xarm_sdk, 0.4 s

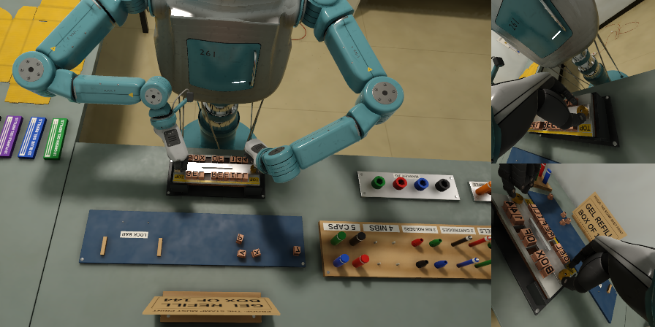R 393 -110 98, 0 -1 -100, 93 37 0, 13, tips 14 27 124, 16 66 125, 7 45 63. L 390 103 99, 1 0 -100, 87 50 1, 14, tips 16 -26 124, 16 -65 125, 6 -44 63. Base. Camera 860 -15 1017, -46 9 -89, 0 100 10
right.set_servo_cartesian([392.6, -110.3, 98.3, -180.0, 0.5, 111.8])
right.set_gripper_position(117)
right.move_thumb(14.2, 26.9, 124.2)
right.move_index(15.5, 65.6, 125.1)
right.move_middle(6.8, 44.7, 63.3)
left.set_servo_cartesian([389.5, 103.1, 99.1, 179.3, 0.1, 120.0])
left.set_gripper_position(121)
left.move_thumb(16.3, -26.1, 124.2)
left.move_index(15.5, -65.2, 125.0)
left.move_middle(6.4, -44.3, 63.4)
base.move(0.0, 0.0, 0.0)

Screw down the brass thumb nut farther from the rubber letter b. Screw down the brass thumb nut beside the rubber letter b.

right.set_servo_cartesian([392.4, -109.4, 99.8, -179.9, 0.0, 156.4])
right.set_gripper_position(131)
right.move_thumb(14.3, 26.4, 124.2)
right.move_index(15.6, 67.0, 125.1)
right.move_middle(6.8, 43.7, 69.8)
left.set_servo_cartesian([389.2, 102.8, 101.4, 179.9, 0.2, 164.3])
left.set_gripper_position(137)
left.move_thumb(15.7, -25.2, 124.1)
left.move_index(15.5, -68.2, 125.0)
left.move_middle(6.4, -44.0, 71.8)
